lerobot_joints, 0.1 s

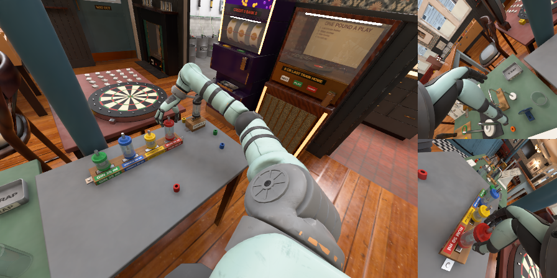R joints 49 65 -16 69 135 -110 -29, 537 -406 121, 1 0 -100, 33 94 0, 47, tips 12 9 105, 18 69 106, 3 69 105. L joints 97 75 -61 113 109 -101 93, 516 204 284, 0 0 -100, -100 0 0, 81, tips 13 10 103, 18 -89 104, 3 -90 105. Torso joints 233. Base. Head -52 37. Camera 119 -70 515, 40 -63 -67, -78 -61 11
{"right_j1.pos": 48.5, "right_j2.pos": 65.4, "right_j3.pos": -15.7, "right_j4.pos": 69.3, "right_j5.pos": 135.5, "right_j6.pos": -109.5, "right_j7.pos": -29.0, "right_grip.pos": 59, "right_thumb_x.pos": 12.4, "right_thumb_y.pos": 9.0, "right_thumb_z.pos": 104.5, "right_index_x.pos": 18.0, "right_index_y.pos": 68.9, "right_index_z.pos": 105.7, "right_middle_x.pos": 3.1, "right_middle_y.pos": 69.1, "right_middle_z.pos": 105.1, "left_j1.pos": 96.9, "left_j2.pos": 74.9, "left_j3.pos": -60.8, "left_j4.pos": 113.0, "left_j5.pos": 108.7, "left_j6.pos": -100.9, "left_j7.pos": 92.8, "left_grip.pos": 100, "left_thumb_x.pos": 12.7, "left_thumb_y.pos": 10.3, "left_thumb_z.pos": 103.3, "left_index_x.pos": 17.8, "left_index_y.pos": -89.0, "left_index_z.pos": 104.3, "left_middle_x.pos": 3.4, "left_middle_y.pos": -89.5, "left_middle_z.pos": 105.2, "t1.pos": 233.4, "forward.pos": 0.0, "left.pos": 0.0, "turn_left.pos": 0.0, "pan.pos": -52.4, "tilt.pos": 37.1}

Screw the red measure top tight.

{"right_j1.pos": 49.4, "right_j2.pos": 65.2, "right_j3.pos": -16.4, "right_j4.pos": 68.4, "right_j5.pos": 136.6, "right_j6.pos": -111.4, "right_j7.pos": -29.7, "right_grip.pos": 60, "right_thumb_x.pos": 12.6, "right_thumb_y.pos": 8.5, "right_thumb_z.pos": 104.6, "right_index_x.pos": 18.0, "right_index_y.pos": 69.2, "right_index_z.pos": 105.7, "right_middle_x.pos": 3.1, "right_middle_y.pos": 69.3, "right_middle_z.pos": 105.1, "left_j1.pos": 97.0, "left_j2.pos": 75.0, "left_j3.pos": -60.8, "left_j4.pos": 113.2, "left_j5.pos": 108.8, "left_j6.pos": -100.9, "left_j7.pos": 92.9, "left_grip.pos": 100, "left_thumb_x.pos": 12.7, "left_thumb_y.pos": 10.3, "left_thumb_z.pos": 103.3, "left_index_x.pos": 17.8, "left_index_y.pos": -89.0, "left_index_z.pos": 104.3, "left_middle_x.pos": 3.4, "left_middle_y.pos": -89.5, "left_middle_z.pos": 105.2, "t1.pos": 233.3, "forward.pos": 0.0, "left.pos": 0.0, "turn_left.pos": 0.0, "pan.pos": -52.4, "tilt.pos": 37.1}
